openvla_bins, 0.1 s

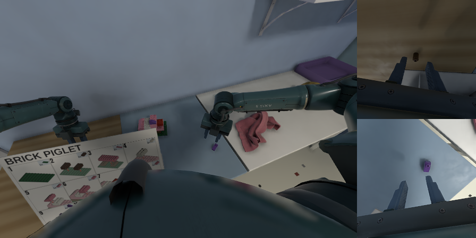R 147 82 606, -1 64 77, 92 30 -24, 39. L -436 126 609, 3 86 51, 100 -3 1, 40. Base. Head -15 50. Camera 1364, 0 -64 -77

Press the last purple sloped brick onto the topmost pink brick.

134 132 130 127 136 140 91 128 128 128 128 128 128 94 128 128 128 128 128
